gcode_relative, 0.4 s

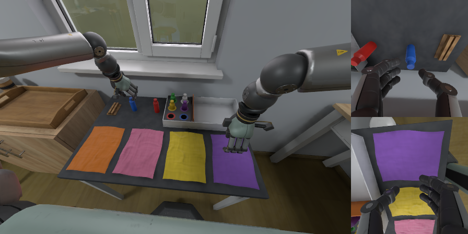R 403 -190 141, 0 -1 -100, -100 1 0, 43, tips 0 -31 145, 23 29 147, 0 30 147, -23 29 147. L 667 322 136, 34 0 -94, 1 100 1, 39, tips 0 29 145, 23 -28 147, 0 -27 147, -23 -28 147. Base. Head 5 48. Camera 133 7 572, 66 6 -75, 9 -100 0

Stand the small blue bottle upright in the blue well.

T1 G91 G1 X0.0 Y0.0 Z0.0 A0.0 B0.0 C0.0 S43.5
T2 G91 G1 X5.8 Y1.6 Z-17.6 A0.0 B0.0 C0.0 S32.3
T2 M100 (thumb) 0.0 -4.5 -1.5
T2 M100 (index) 0.0 2.5 -0.5
T2 M100 (middle) 0.0 3.2 -1.0
T2 M100 (ring) 0.0 3.1 -0.5
